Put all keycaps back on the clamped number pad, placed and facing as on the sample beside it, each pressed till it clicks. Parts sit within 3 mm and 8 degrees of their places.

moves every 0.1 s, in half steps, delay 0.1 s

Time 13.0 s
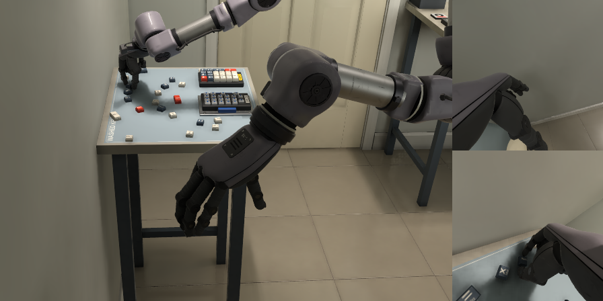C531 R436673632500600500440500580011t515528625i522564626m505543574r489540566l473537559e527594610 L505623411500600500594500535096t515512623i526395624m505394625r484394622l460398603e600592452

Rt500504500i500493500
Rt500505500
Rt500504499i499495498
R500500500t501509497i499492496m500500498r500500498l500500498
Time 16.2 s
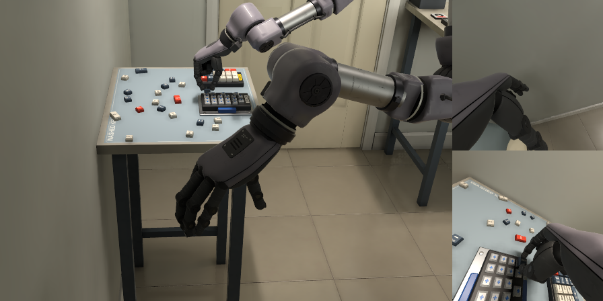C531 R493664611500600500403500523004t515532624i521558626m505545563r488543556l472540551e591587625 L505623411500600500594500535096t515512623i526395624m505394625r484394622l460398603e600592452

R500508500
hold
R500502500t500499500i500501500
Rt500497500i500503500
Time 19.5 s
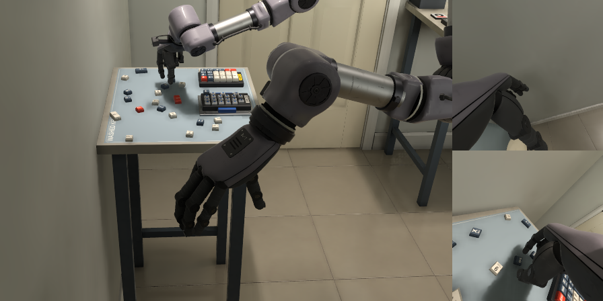C531 R463668632500600499460501592018t515523625i523570626m505544574r489540566l473538559e553597619 L505623411500600500594500535096t515512623i526395624m505394625r484394622l460398603e600592452

hold
hold
hold
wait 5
R500514500t500504500i500494500
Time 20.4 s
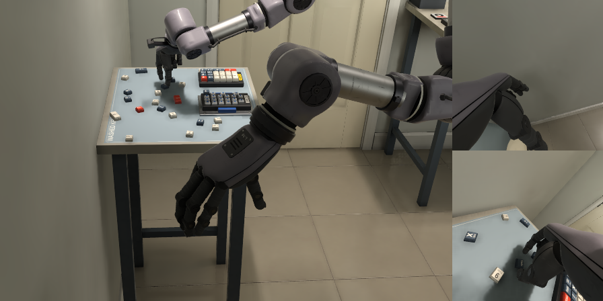C531 R462669633500600500464500593018t515523625i523570626m505544574r489540566l473538559e550597617 L505623411500600500594500535096t515512623i526395624m505394625r484394622l460398603e600592452

R500524500t500505500i500493500
R500520500t500505500i500493499
R500508500t500505500i500493499
R500502500t500504500i500494500
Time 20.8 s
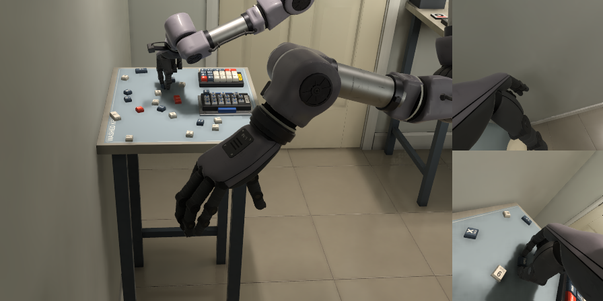C531 R462672633500600500464500593011t515528625i522563626m505544574r489540566l473538559e549597616 L505623411500600500594500535096t515512623i526395624m505394625r484394622l460398603e600592452

Rt500504500
Rt500501499i500499499
R500502500501500497500t500506498i499495497m500500499r500500499l500500499
Rt501510497i499491496m500500497r500500497l500500497
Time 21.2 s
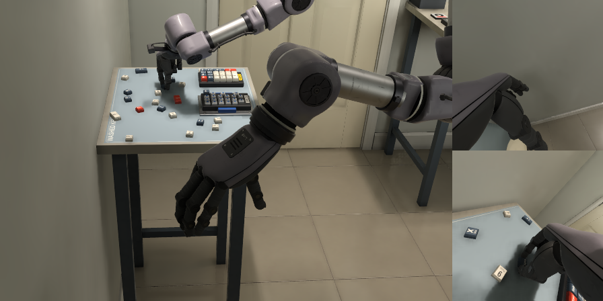C531 R462673633500600500464500593006t515531625i522559626m505544574r489540566l473538559e549597616 L505623411500600500594500535096t515512623i526395624m505394625r484394622l460398603e600592452

R499500498500500500500t501511497i499489496
Ri499490497m500500497r500500497l500500498
Rt502510497m500500497r500500497l500500498
R500494500m500500497r500500497l500500498
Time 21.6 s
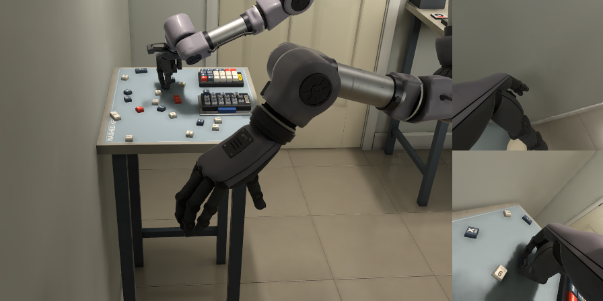C531 R462673633500600500464500593004t514532624i521558625m505544571r489540563l473538556e548598615 L505623411500600500594500535096t515512623i526395624m505394625r484394622l460398603e600592452

R502484499500498500500m500500497r500500497l500500498
R506470495500484500500
R513460486500466500500i499490496m500500497r500501497l500501498
R526454477500444500500
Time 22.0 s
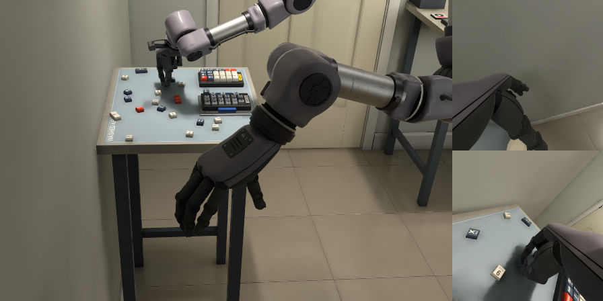C531 R462669632500600500459500591003t514533624i521558625m505544567r489540559l473538554e551597617 L505623411500600500594500535096t515512623i526395624m505394625r484394622l460398603e600592452

R535454468500424500500m500500497l500501498
R540470464500414500500t503510497m500501498r500501499
R539488462498412501500
R536498461497412499500m500501499r500502499l500501499
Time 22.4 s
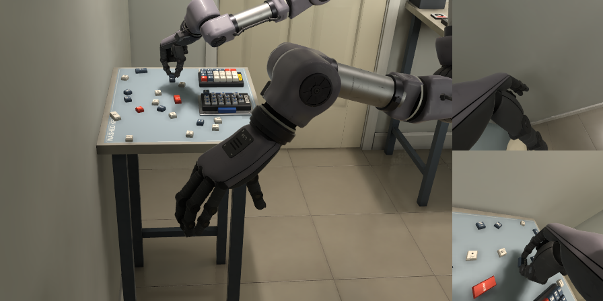C531 R469660626501600501419500559003t514532624i521558625m505544564r488541557l473539552e567593628 L505623411500600500594500535096t515512623i526395624m505394625r484394622l460398603e600592452

R536500461497412499500
R539502462498412501500
R538502465498414501500
R539500462498412501500
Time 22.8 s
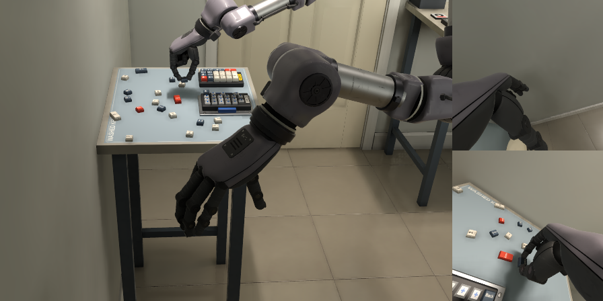C531 R477660617500600501400500498004t515532624i521558625m505545563r488543556l472540551e576585638 L505623411500600500594500535096t515512623i526395624m505394625r484394622l460398603e600592452

R537500463497412499500
R537500463499410498500
R537500463499412498500
R537504463497414499500
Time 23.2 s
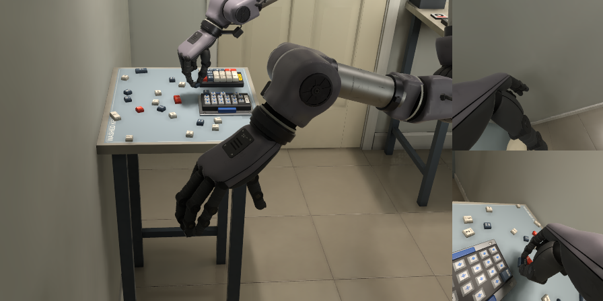C531 R485660609500600502422501438004t515532624i521558625m505545563r488543556l472540551e574579648 L505623411500600500594500535096t515512623i526395624m505394625r484394622l460398603e600592452

R533510465497422499500
R524514472497438499500
R514516484498462496500
R508512494498480496500
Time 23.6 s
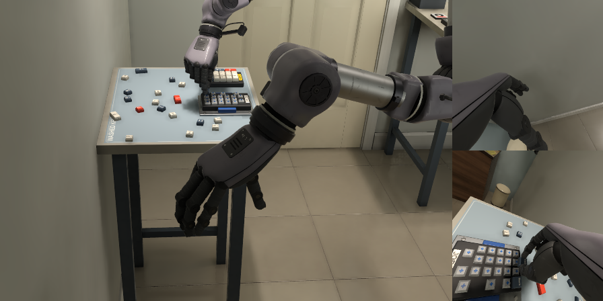C531 R492662602498600501467500406004t515532624i521558625m505545563r488543556l472540551e567579650 L505623411500600500594500535096t515512623i526395624m505394625r484394622l460398603e600592452

hold
hold
R500500500
hold
